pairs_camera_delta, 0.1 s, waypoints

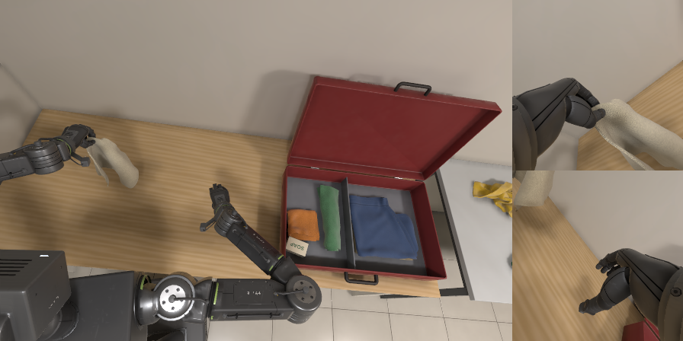R -154 113 1007, -18 23 96, -25 -95 18, 66, tips 13 0 105, 18 78 105, 3 79 105, -11 80 102, -23 80 90. L -536 -97 878, -9 17 98, -10 98 -18, 0, tips 15 -39 101, 13 -51 105, 3 -48 105, -11 -44 102, -23 -45 92. Base. Camera 1965, 12 -44 -89

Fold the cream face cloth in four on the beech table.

R: position x=-1 y=+1 z=+0 rotation rx=-0.2 ry=+0.2 rz=-0.5 grip=-1 thumb thumb_x=+0 thumb_y=+0 thumb_z=+0 index index_x=+0 index_y=+0 index_z=+0 middle middle_x=+0 middle_y=+0 middle_z=+0 ring ring_x=+0 ring_y=+0 ring_z=+0 little little_x=+0 little_y=+0 little_z=+0 | L: position x=+29 y=-7 z=+0 rotation rx=+1.3 ry=+1.9 rz=+3.2 thumb thumb_x=+2 thumb_y=-22 thumb_z=-13 index index_x=+3 index_y=+19 index_z=-7 middle middle_x=+0 middle_y=+7 middle_z=-3 ring ring_x=+0 ring_y=+0 ring_z=+0 little little_x=+0 little_y=+0 little_z=+0 | base forward=+0 left=+1 turn_left=+0.1
